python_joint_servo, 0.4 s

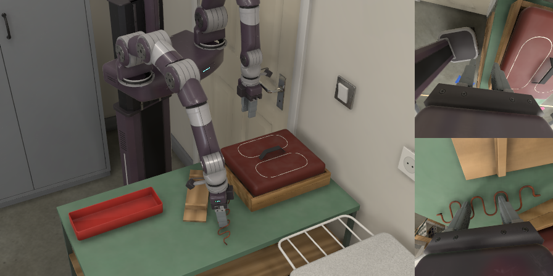R joints 11 65 23 64 21 23 -71, 544 -253 18, 13 12 -98, -65 76 1, 63. L joints -15 16 40 115 -1 9 -92, 328 116 154, 1 0 -100, 94 -33 1, 37. Torso joints 851. Base. Camera 1394 -1227 1257, -56 59 -58, 72 69 1
right.servo_j([0.198, 1.137, 0.403, 1.112, 0.367, 0.409, -1.234])
right.gripper.move(0.063)
left.servo_j([-0.269, 0.274, 0.694, 2.006, -0.024, 0.157, -1.614])
left.gripper.move(0.037)
torso.move(0.851)
base.move(0.000, 0.000, 0.000)

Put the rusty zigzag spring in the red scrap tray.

right.servo_j([0.198, 1.135, 0.400, 1.113, 0.363, 0.415, -1.229])
right.gripper.move(0.044)
